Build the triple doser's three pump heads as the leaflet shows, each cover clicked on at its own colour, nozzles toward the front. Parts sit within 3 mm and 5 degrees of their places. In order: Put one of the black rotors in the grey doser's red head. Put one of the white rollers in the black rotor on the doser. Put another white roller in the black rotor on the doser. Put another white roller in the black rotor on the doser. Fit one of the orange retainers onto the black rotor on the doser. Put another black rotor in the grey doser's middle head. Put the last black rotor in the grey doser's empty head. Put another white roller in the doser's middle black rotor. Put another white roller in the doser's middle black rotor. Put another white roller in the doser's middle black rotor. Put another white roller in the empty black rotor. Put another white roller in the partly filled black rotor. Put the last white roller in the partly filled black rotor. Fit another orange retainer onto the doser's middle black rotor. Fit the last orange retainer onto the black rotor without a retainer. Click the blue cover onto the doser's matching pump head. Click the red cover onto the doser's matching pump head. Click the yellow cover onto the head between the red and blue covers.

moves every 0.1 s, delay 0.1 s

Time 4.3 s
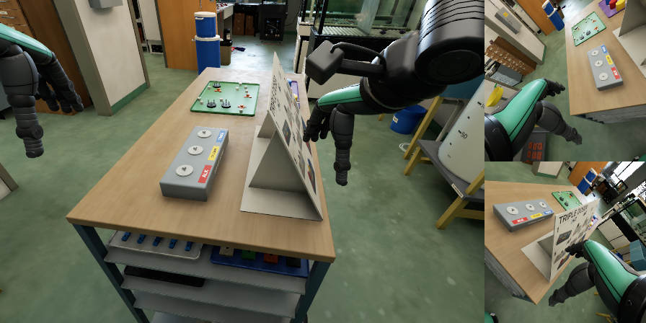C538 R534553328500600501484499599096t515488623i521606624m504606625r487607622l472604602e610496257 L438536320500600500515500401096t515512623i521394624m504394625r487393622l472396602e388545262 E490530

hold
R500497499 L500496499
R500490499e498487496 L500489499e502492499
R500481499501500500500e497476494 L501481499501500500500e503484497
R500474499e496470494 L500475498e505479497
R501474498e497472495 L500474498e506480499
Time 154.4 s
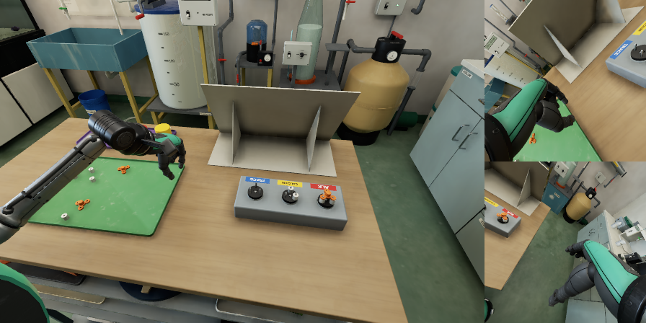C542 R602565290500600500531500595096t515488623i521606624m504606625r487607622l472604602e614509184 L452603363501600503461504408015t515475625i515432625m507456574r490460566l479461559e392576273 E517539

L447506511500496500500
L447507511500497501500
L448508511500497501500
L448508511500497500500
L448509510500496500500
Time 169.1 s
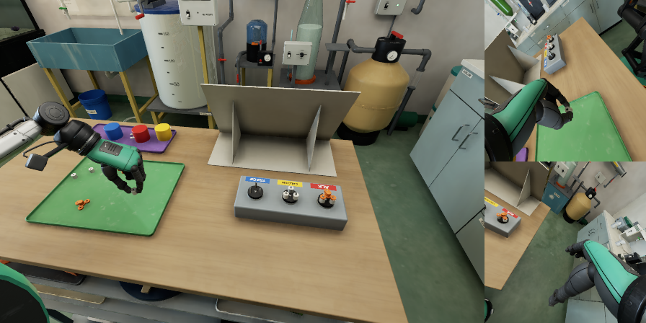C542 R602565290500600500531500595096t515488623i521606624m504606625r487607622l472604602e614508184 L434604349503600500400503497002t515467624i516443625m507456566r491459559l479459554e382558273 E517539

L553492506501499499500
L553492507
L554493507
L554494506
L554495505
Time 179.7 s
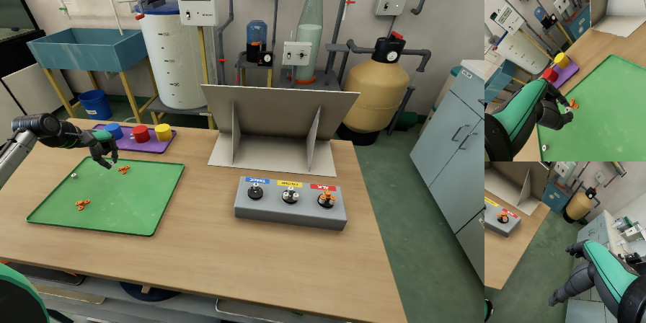C541 R602565290500600500531500595096t515488623i521606624m504606625r487607622l472604602e614509184 L404610381501600504471504404003t515468624i516444625m506456567r490459560l478459554e392574275 E517539

L550490486500503500500
L550490486499503500500
L550490486499503499500
L551491486500503499500
L551492486500503500500
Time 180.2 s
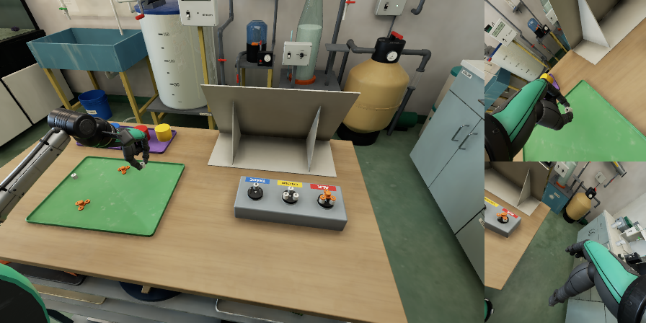C541 R602565290500600500531500595096t515488623i521606624m504606625r487607622l472604602e614509184 L431605373501600503466504406003t515468624i516444625m506456567r490459559l478459554e393577272 E517539

L550492486500503500500
L550492486500503499500
L551493486
L551494485500502499500
L551494485500503499500
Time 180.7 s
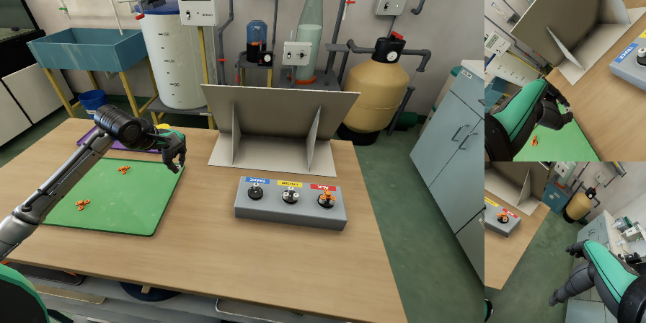C541 R602565290500600500531500595096t515488623i521606624m504606625r487607622l472604602e614509184 L459601365501600503462504408003t515468624i516444625m506456567r490459559l478459554e399581276 E517539

L551495486500503500500
L551495486500503500500
L551496485500503499500
L550498485500503499500
L550499486500503500500t502494499i500504499
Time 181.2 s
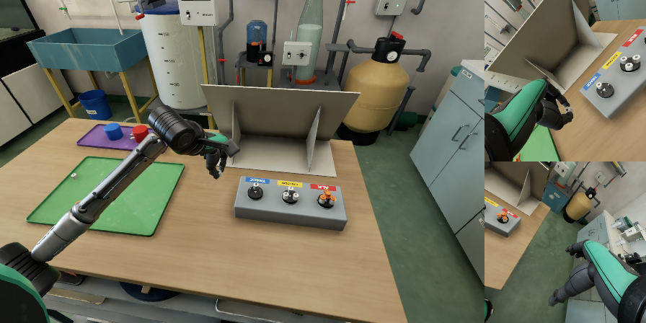C541 R602565290500600500531500595096t515488623i521606624m504606625r487607622l472604602e614509184 L487599356502600503457504410003t515468624i516444625m506456567r490459560l478459554e412586284 E517539

L548501486500503500500i500505499
L541505488t502495499i500504499
L532508491500501499500i501505499
L520509494m500500501r500500501
L508509497500501500500l501501501
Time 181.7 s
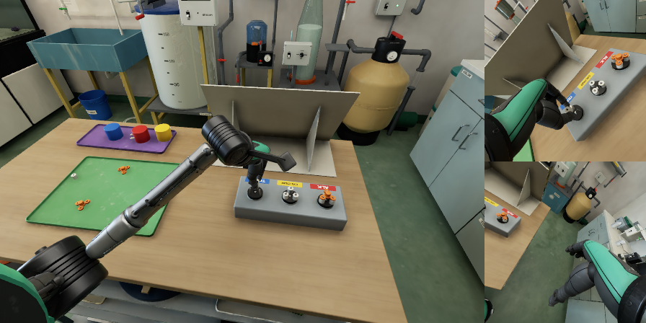C541 R602566290500600500531500595096t515488623i521606624m504606625r487607622l472604602e613509184 L509601350502600503454504411003t516467624i516443626m506456567r490459560l478459554e428590289 E517539

L502506499
hold
hold
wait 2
L500501501
L500504501
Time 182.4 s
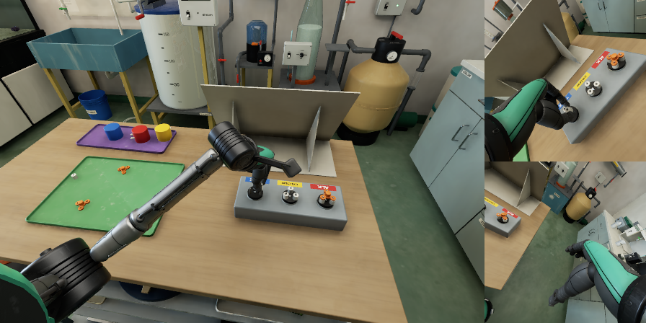C541 R602565290500600500531500595096t515488623i521606624m504606625r487607622l472604602e614509184 L510603349502600503453504412003t516467624i516443626m506456568r490459561l479460555e429591288 E517539

L500507500
hold
hold
hold
L500504500
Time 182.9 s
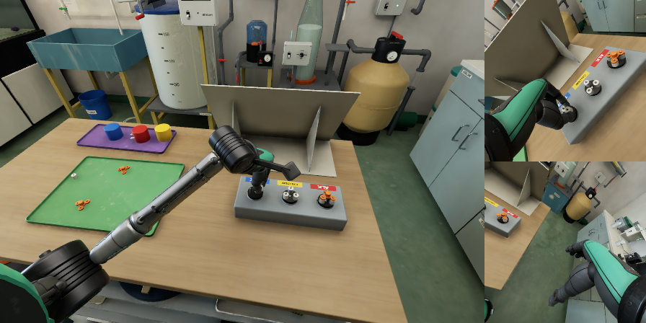C541 R602565290500600500531500595096t515488623i521606624m504606625r487607622l472604602e614509184 L510605349502600503453504412003t516467624i516443626m506456568r490459561l479460555e429591288 E517539

L500509500
L499510500
L499508500
L500504500
Lt500495499i500506498r500500499
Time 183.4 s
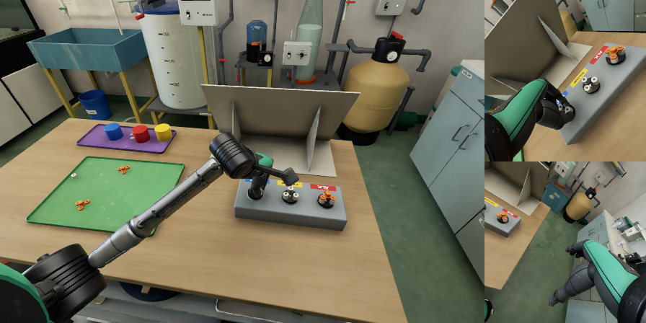C541 R602565290500600500531500595096t515488623i521606624m504606625r487607622l472604602e614509184 L510609349502600503453504412003t516467624i516443626m506456568r490459561l479460555e428592286 E517539

Lm500500499l500499499
Li501507498
Lt501495499i501504499
Lt500498500i500501500m500500501l500501501
L500499500t501500500i500499500m500500501l500501501
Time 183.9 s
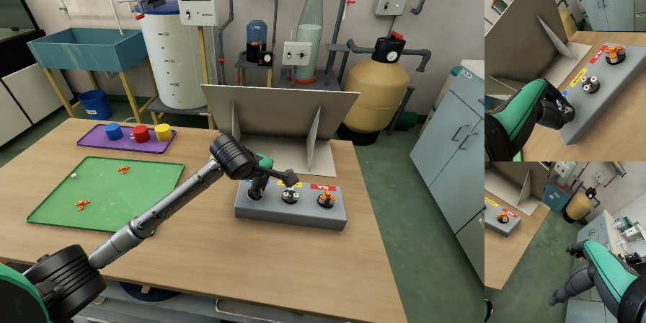C541 R602565290500600500531500595096t515488623i521606624m504606625r487607622l472604602e614509184 L510609349502600503453504412003t515468625i516443626m506456567r490459560l479459554e428592286 E517539

Lt500501500i499499500
L500499500t501502500i500498500
L500498500t500503500i500497500
L500496500t500506499i499493499m500500501r500500501l501500501
L500492500t500507499i499490499m500500502r500500502l500500502
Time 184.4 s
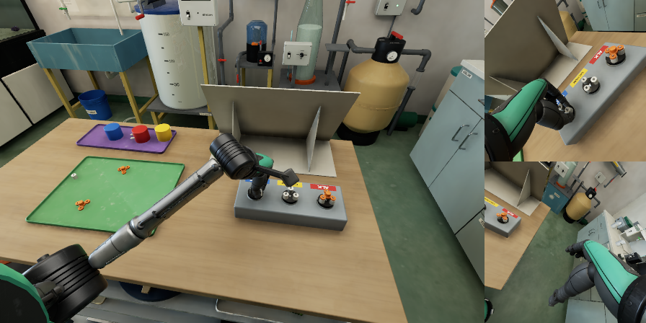C541 R602565290500600500531500595096t515488623i521606624m504606625r487607622l472604602e614509184 L510609349502600503453504412007t516470625i516441626m506456568r490459560l478460555e428592286 E517539

L498489500t500504500i499493500m500501503l500501504
L488486502500499500500t500501500i500496500m500501504r500500502
L475486505500498500500t500499500r500500502l500500502
L463490508500497500500m500500502l501500501
L454494510500497500500m500499502r500500502
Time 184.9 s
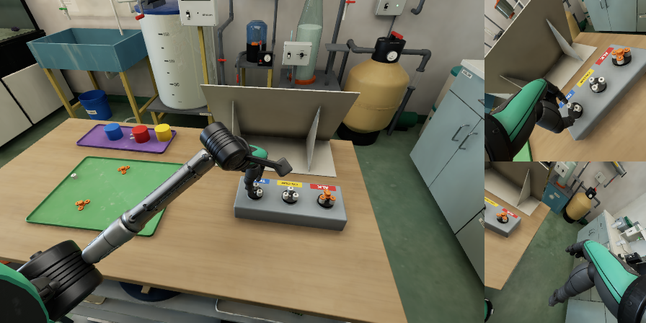C541 R602566290500600500531500595096t515488623i521606624m504606625r487607622l472604602e613509184 L505603351502600504454504411016t515475624i515432626m507457572r490459563l478461559e425590287 E517539

L450497511499497500500
L449499511499496500500r500500502
L448500511500496501500r500501501
L449501511500496501500r500501501
L449502511500496500500
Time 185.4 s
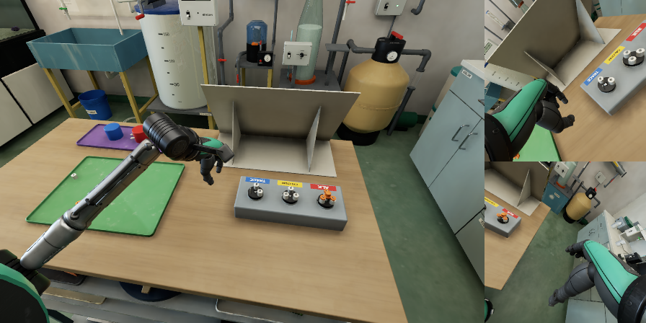C541 R602565290500600500531500595096t515488623i521606624m504606625r487607622l472604602e614509184 L478601357502600503461504408016t515475624i515432626m507456574r490459565l479461559e408586281 E517539

L448503511500496500500
L448503511500496501500
L449503512500496501500
L449504511500496500500
L449505511500496500500
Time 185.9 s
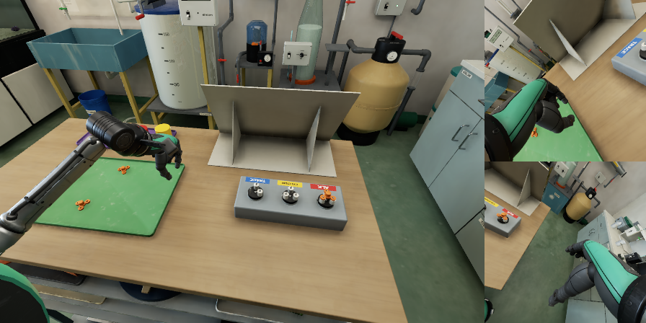C541 R602565290500600500531500595096t515488623i521606624m504606625r487607622l472604602e614509184 L450603364501600504467504406016t515475624i515432626m507456574r490460566l479461559e395579272 E517539

L449506511500496500500
L449506511500496501500
L449506511500496501500
L450507511499496500500
L450507511500496500500
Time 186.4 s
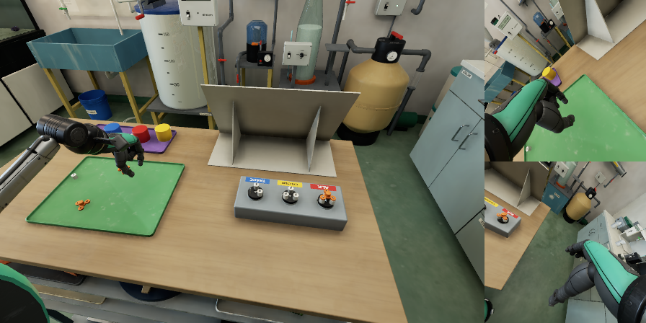C541 R602565290500600500531500595096t515488623i521606624m504606625r487607622l472604602e614509184 L422606370501600504475504403016t515475624i515432626m507456574r490460566l479461559e389576266 E517539

L449508510500496501500
L449508510500496501500
L450509511500496500500
L450510511500496500500
L450511511500496501500
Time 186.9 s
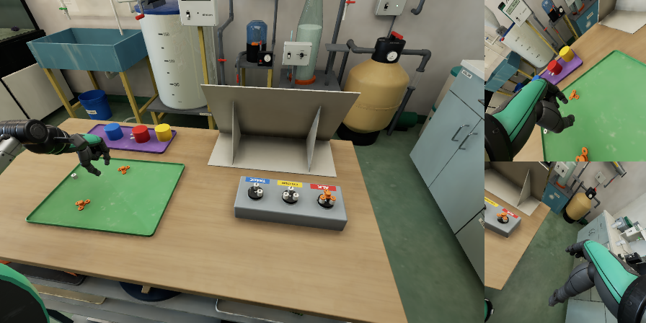C541 R602565290500600500531500595096t515488623i521606624m504606625r487607622l472604602e614509184 L394611377502600503482503402016t515475624i515432626m507456574r490460566l479461559e388573268 E517539

L452512510500496501500
L454514509500497501500
L462516508501498501500
L472518506501498501500
L485516504
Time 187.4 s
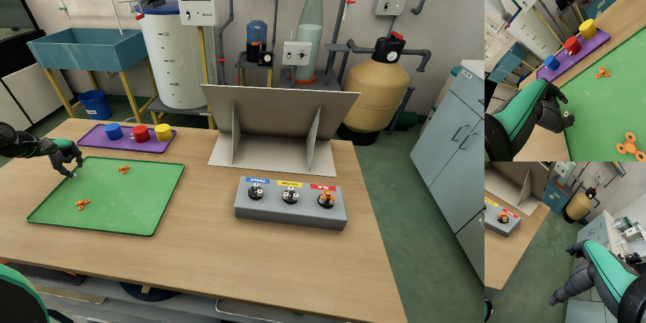C541 R602565290500600500531500595096t515488623i521606624m504606625r487607622l472604602e614509184 L369618382501600503488503401016t515475624i515432626m507456574r490460566l479461559e390569278 E517539

L496512502
L501507500
hold
hold
hold
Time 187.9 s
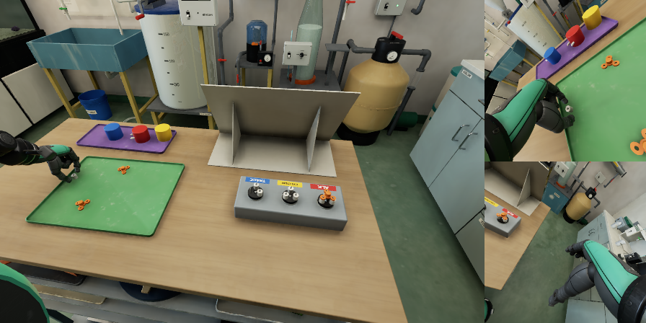C541 R602565290500600500531500595096t515488623i521606624m504606625r487607622l472604602e614509184 L365624383500600504489504401016t515475624i515432626m507456574r490460566l479461559e392570281 E517539

L500501501t500496500i500506500
L501503501
Li500506500
Lt499497501i500506500
Lt500497500i501506500
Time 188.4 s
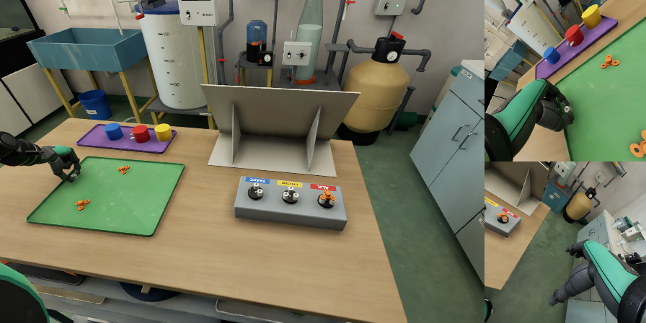C541 R602565290500600500531500595096t515488623i521606624m504606625r487607622l472604602e614509184 L366625383500600504489504401009t516471624i515438626m507456574r490460566l479461559e392570281 E517539

Lt500496500i501506500
Lt500495500i501506500
Lt500499500i500503500
Lt500496499i501505498m500500498r500500499l500500499
L500499500m500500497r500500497l500500498
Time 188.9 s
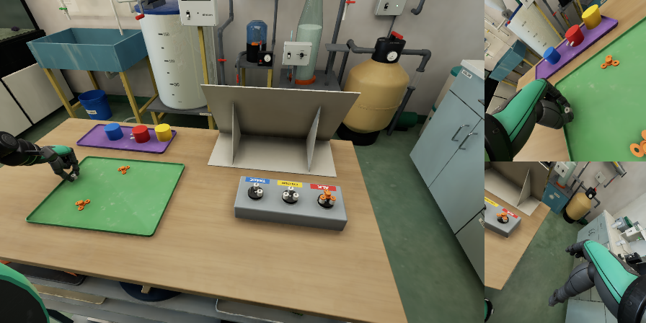C541 R602565290500600500531500595096t515488623i521606624m504606625r487607622l472604602e614509184 L366624384500600504489504401004t515469625i516443627m507456574r490460566l479461559e392570281 E517539

L500495500t500492498i501507498
L502489500m500500497r500500497l500499498
L512484497500499500500m500500497r500499498l500499498
L524481495t501494499
L536481492500498500500
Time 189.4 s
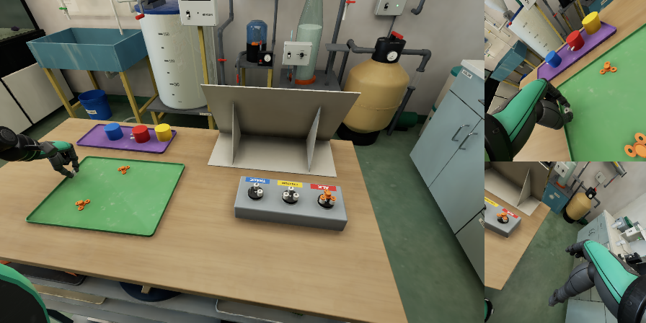C542 R602565290500600500531500595096t515488623i521606624m504606625r487607622l472604602e614509184 L369619383500600504490504401002t514468624i516444626m507456570r490459562l479460556e391570278 E517539

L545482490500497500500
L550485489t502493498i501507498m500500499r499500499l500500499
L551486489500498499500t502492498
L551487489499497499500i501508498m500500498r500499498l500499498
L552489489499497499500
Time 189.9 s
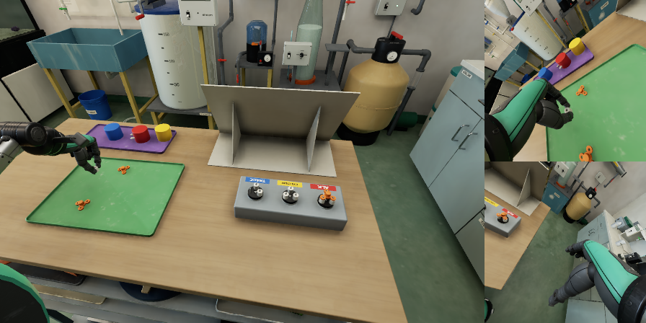C541 R602565290500600500531500595096t515488623i521606624m504606625r487607622l472604602e614509184 L394610377500600504494504400002t515467625i516444626m507456568r490459561l478460555e387573267 E517539

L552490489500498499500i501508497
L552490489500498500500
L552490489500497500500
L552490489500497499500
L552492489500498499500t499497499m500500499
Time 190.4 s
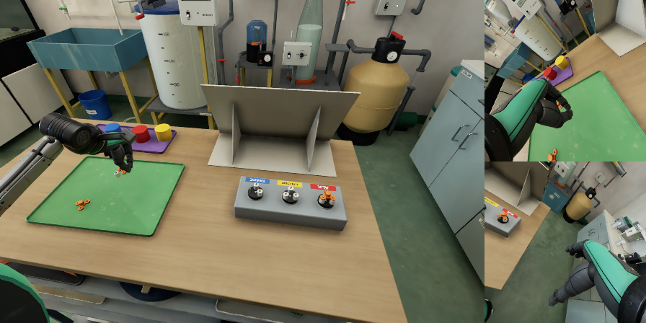C541 R602565290500600500531500595096t515488623i521606624m504606625r487607622l472604602e614509184 L423605370500600504499504400000t516463624i517450624m507456567r490458559l478459554e390576267 E517539

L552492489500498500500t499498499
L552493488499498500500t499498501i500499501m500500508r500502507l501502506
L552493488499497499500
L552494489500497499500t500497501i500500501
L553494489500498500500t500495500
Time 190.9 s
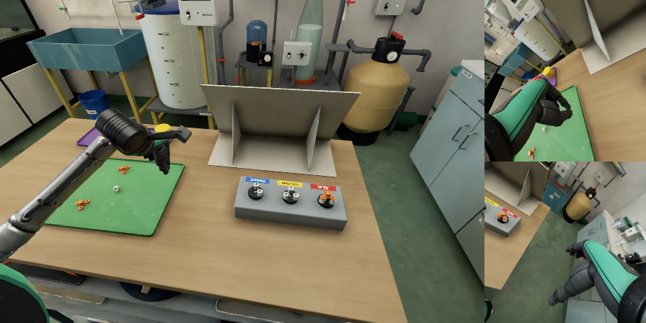C541 R602565290500600500531500595096t515488623i521606624m504606625r487607622l472604602e614509184 L451601363500600503505503400000t515462625i517448625m507457574r490460565l479461559e398581274 E517539

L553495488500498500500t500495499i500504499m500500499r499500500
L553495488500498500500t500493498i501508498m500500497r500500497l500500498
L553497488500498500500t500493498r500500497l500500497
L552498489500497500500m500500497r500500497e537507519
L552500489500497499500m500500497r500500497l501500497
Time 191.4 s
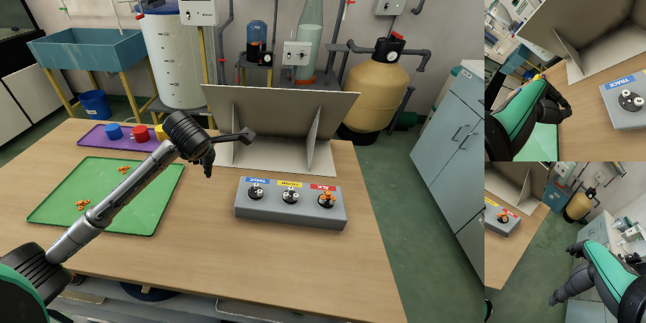C541 R602565290500600500531500595096t515488623i521606624m504606625r487607622l472604602e614509184 L480599356499600504509504400000t515460625i517449625m507456572r490460564l479461557e416588285 E517539

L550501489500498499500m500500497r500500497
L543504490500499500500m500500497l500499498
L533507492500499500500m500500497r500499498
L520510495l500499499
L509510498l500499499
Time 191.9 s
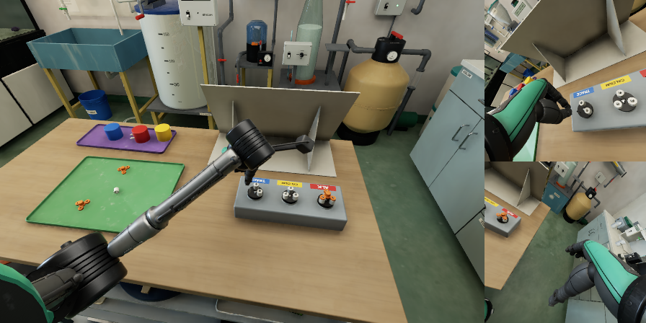C541 R602565290500600500531500595096t515488623i521606624m504606625r487607622l472604602e613509184 L503601351499600504512504401000t515460625i517449625m507456567r490460560l479460554e435590291 E517539

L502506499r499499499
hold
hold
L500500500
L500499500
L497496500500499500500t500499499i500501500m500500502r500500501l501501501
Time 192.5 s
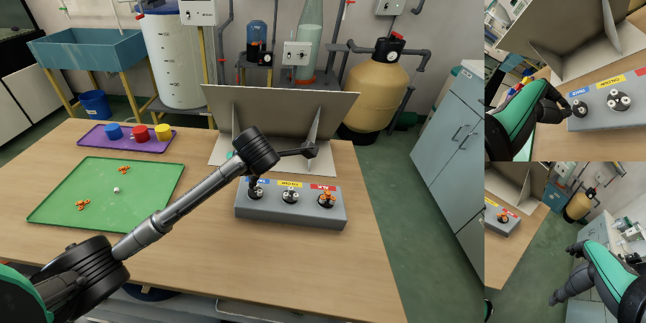C541 R602565290500600500531500595096t515488623i521606624m504606625r487607622l472604602e614509184 L504603350500600504512504401000t515460625i517449625m507456566r490459559l478459554e436591290 E517539

L493492501500497499500t500508500i499490501m500500505r500501504l500500502
L483490503500493498500t500515499i498483500m500500506l501502504
L472490504501488497500t500514500i498482501m499500506l501502503
L462493505502483495500i499490499m499500502r500500502l501502503e481501493
L454497506502479494500m500500502r500500502l500500502e478502490
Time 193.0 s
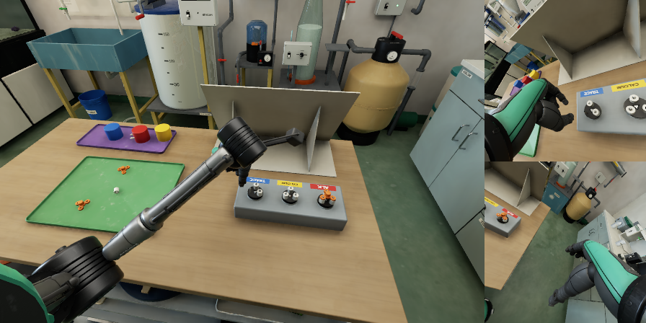C541 R602565290500600500531500595096t515488623i521606624m504606625r487607622l472604602e613509184 L495599352503600505526504404013t515473624i515432626m506456573r490460563l479461557e434591289 E517539

L450500506503477494500r500500502
L449501506504476495500i500499500r500500502
L449503506504476495500l500500501
L449504507505476495500
L450506507506476496500e484502484
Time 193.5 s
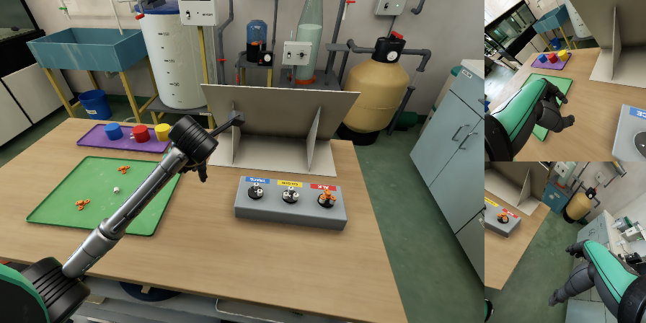C542 R602565290500600500531500595096t515488623i521606624m504606625r487607622l472604602e614509184 L468599356511598514565504424016t515475625i515431625m507456575r490460566l478461559e422593282 E517539

L450507506506476497500e486501485
L450508506506476497500e489502486
L451508506506476497500e492502487
L451510506506476498500e495502489
L452511506507476499500e497502490
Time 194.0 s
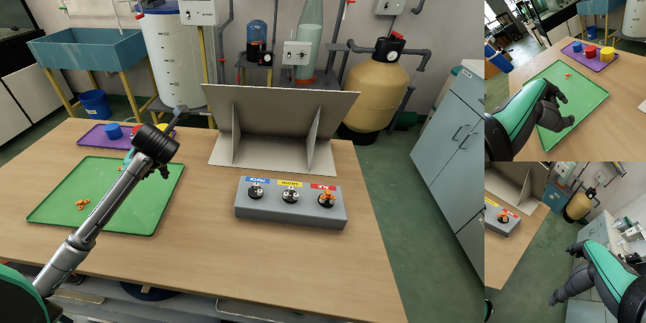C542 R602565290500600500531500595096t515488623i521606624m504606625r487607622l472604602e614509184 L441603361509595530592504461016t515475625i515431625m507456575r490460566l478461560e415594273 E517539

L453512506508476500500e499502492
L453514506507476500500e501502496
L454516506507476501500e502502498
L458518506507477501500e504502501
L467520505505483501500
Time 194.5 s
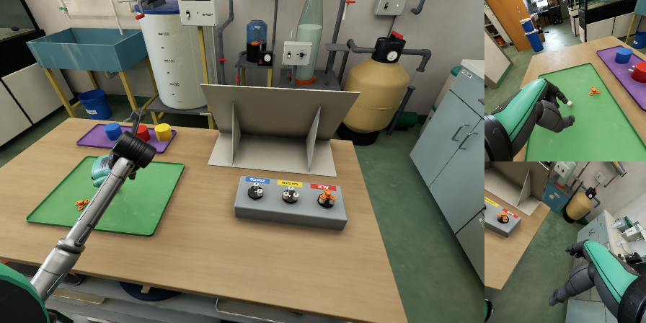C542 R602565290500600500531500595096t515488623i521606624m504606625r487607622l472604602e614509184 L414611365493590543600505506016t515475625i515431625m507456575r490460566l478461560e414595269 E517539

L478521503503489501500
L489517501
L497513500501499501500
L500507500
hold
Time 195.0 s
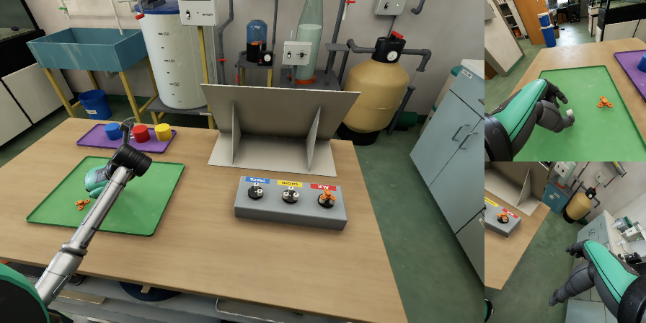C542 R602565290500600500531500595096t515488623i521606624m504606625r487607622l472604602e614509184 L406620366486588545598505520016t515475625i515431625m507456575r490460566l478461560e416596269 E517539

hold
hold
L500506501
L500512502
L500512501
L500510500
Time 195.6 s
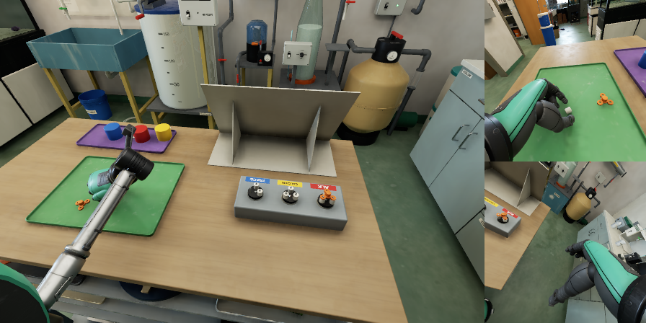C542 R602565290500600500531500595096t515488623i521606624m504606625r487607622l472604602e614509184 L406624367486588545598505520016t515475625i515431625m507456575r490460566l478461560e417597268 E517539

hold
L500503500
Lt499501500
hold
Lt499498500i500503500
L499501500t499496500i500505500
L499500500i500505500
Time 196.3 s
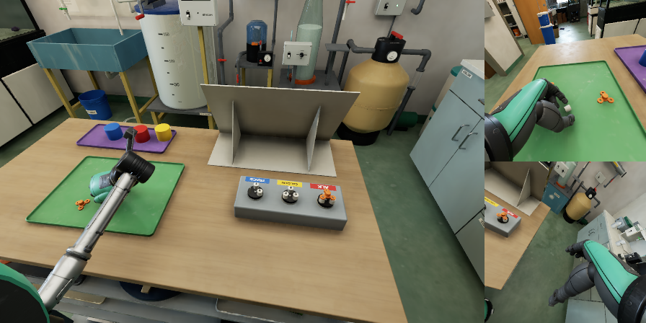C541 R602565290500600500531500595096t515488623i521606624m504606625r487607622l472604602e613509184 L406625367486588545598505520014t516474624i515432626m507456575r490460566l478461560e417597268 E517539

Lt499495500i500505500
Lt499496500i500505500
Lt499496500i500505500
Lt499495500i501506500
Lt499495500i501506500
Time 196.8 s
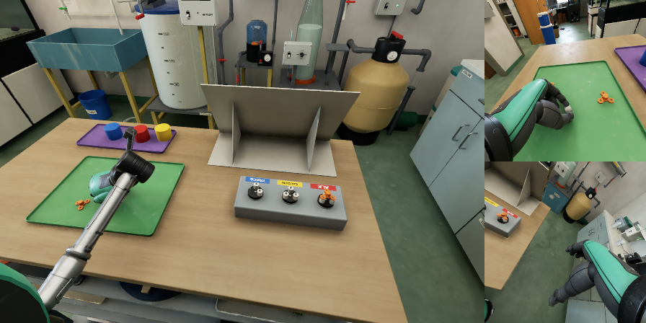C541 R602565290500600500531500595096t515488623i521606624m504606625r487607622l472604602e614509184 L406625367486588545598505520005t516468625i516440626m507456575r490460566l478461560e417597268 E517539

Lt499495500i501506500
Lt500496498i501504498m500500499r500500499l501499499
Lt500494497i501506497m500500497r500500497l501499498
L500499500l501500497
L500496500t500496499i500503499m500500497r500500497l500500497
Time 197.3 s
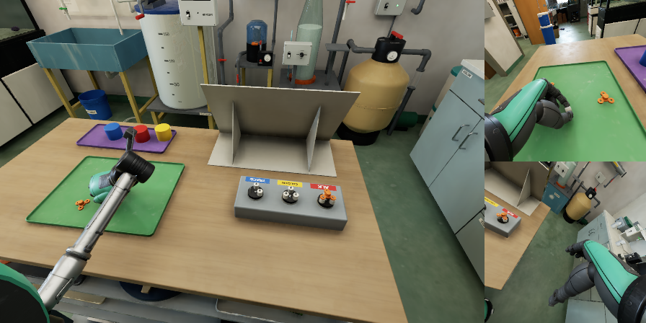C542 R602565290500600500531500595096t515488623i521606624m504606625r487607622l472604602e614509184 L406625367486588545598505520001t515466624i516443625m507456573r490460564l479461558e417597268 E517539

L500492501498500499500m500500497r500500497
L500490501495502499500m500500497r500499498l500499498
L499491502487507498500t501496499e492491513
L498493504479511497500
L497494505476513498500
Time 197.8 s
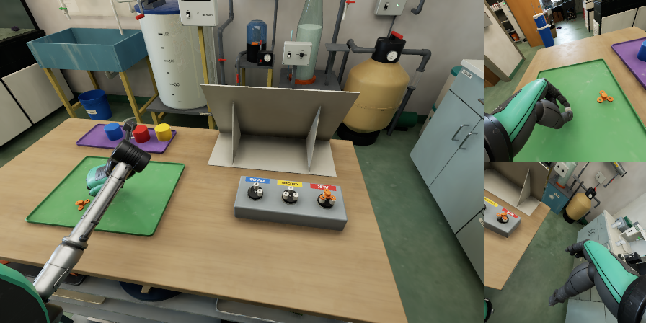C541 R602565290500600500531500595096t515488623i521606624m504606625r487607622l472604602e613509184 L405621367491594533599506512001t515466624i516443625m507456569r490459561l479460555e416595271 E517539

L498497505476514499500
L499498505476514500500
L499499505475513501500
L499500505476513503500
L500501505476513504500
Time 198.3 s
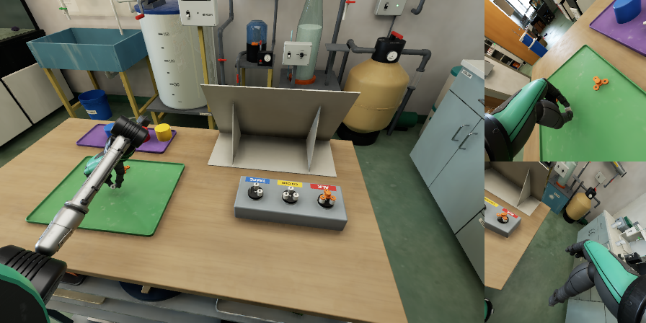C541 R602565290500600500531500595096t515488623i521606624m504606625r487607622l472604602e614509184 L405620368493599489599505484001t515466624i516443625m507456569r490459561l479460555e414587285 E517539

L500502505477513506500
L501503504477513507500
L502504504478514508500
L502504503478514509500
L502505503479514511500
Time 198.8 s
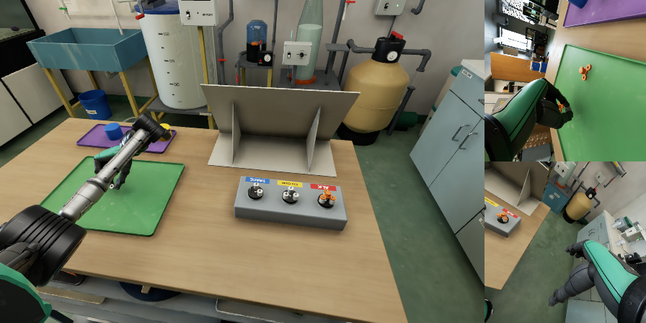C542 R602565290500600500531500595096t515488623i521606624m504606625r487607622l472604602e614509184 L404622369472584453590505457001t515466624i516443625m507456569r490459561l479460555e420580297 E517539

L503507503481513511500
L502509501487509508500
L501509500494505504500
L500507500498502502500
L500505500
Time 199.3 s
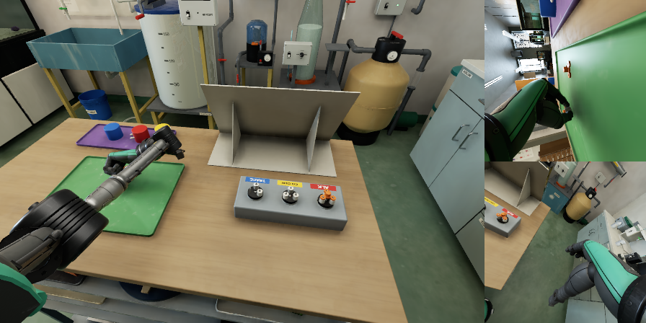C542 R602565290500600500531500595096t515488623i521606624m504606625r487607622l472604602e613509184 L404625369452564440581505441001t515466624i516443625m507456569r490459561l479460555e427577302 E517539

hold
hold
hold
Lt501498500i500502500
Lt501500500i500501500
